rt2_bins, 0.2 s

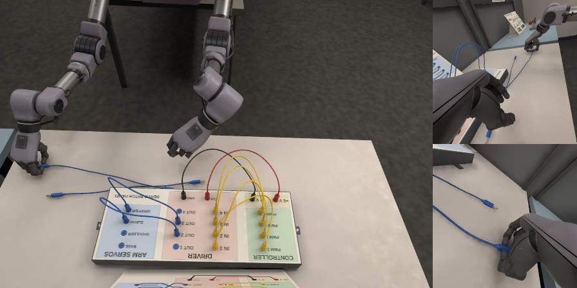R 722 -365 0, 1 0 -100, 99 -12 1, 1, tips 15 33 108, 22 56 109, 5 44 73, -11 40 66, -27 38 59. L 693 90 108, -20 -22 -96, -68 74 -3, 31, tips 15 -24 125, 23 -70 125, 5 -70 125, -11 -40 66, -27 -38 59. Base. Camera 1241 177 839, -61 2 -79, -1 100 4

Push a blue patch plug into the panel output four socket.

0 127 127 140 128 128 128 255 128 130 128 128 126 127 128 128 127 128 128 127 128 128 127 128 128 128 128 128 128 171 128 128 128 128 128 128 128 128 128 128 128 128 128 128 128 128 128 128
